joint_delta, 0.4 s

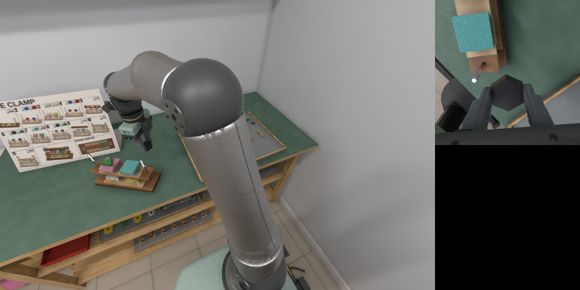R joints -21 19 1 93 -1 68 -35, 511 188 951, 0 -1 -100, 84 -54 1, 38. Torso joints 380. Base. Camera 7 118 1393, 64 -28 -72, -39 -92 0

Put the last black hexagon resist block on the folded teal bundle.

R443557525452490490568491 B500500500
